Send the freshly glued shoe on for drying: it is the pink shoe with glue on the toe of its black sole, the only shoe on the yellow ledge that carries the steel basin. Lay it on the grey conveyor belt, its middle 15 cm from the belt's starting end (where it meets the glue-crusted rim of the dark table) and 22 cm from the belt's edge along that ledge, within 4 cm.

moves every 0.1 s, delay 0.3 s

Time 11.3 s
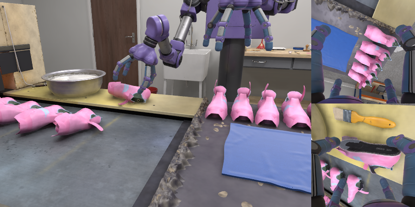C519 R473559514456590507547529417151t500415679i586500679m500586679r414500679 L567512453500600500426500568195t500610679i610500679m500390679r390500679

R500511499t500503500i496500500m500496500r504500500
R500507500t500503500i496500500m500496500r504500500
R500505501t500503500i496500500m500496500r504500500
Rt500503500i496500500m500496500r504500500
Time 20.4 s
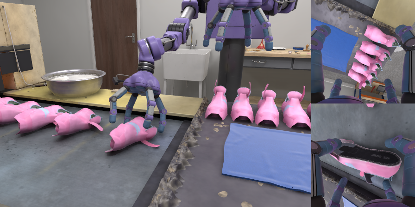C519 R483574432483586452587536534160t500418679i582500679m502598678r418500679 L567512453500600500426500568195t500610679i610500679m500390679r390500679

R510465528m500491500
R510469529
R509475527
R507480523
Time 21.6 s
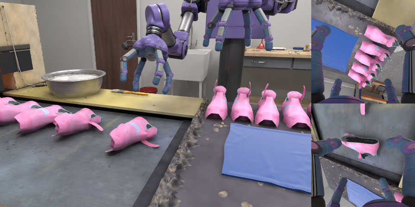C519 R491546453483586452587536534144t500418679i582500679m500582679r418500679 L567512453500600500426500568195t500610679i610500679m500390679r390500679

hold
hold
hold
hold
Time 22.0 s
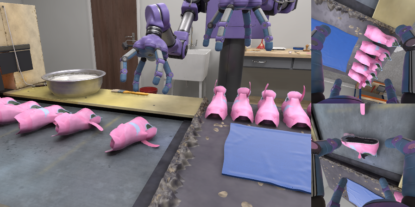C519 R491546453484586452587536535144t500418679i582500679m500582679r418500679 L567512453500600500426500568195t500610679i610500679m500390679r390500679

hold
hold
hold
hold
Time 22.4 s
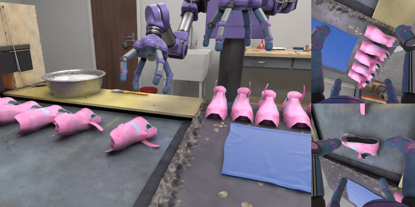C519 R491546453484586452587536535144t500418679i582500679m500582679r418500679 L567512453500600500426500568195t500610679i610500679m500390679r390500679

done
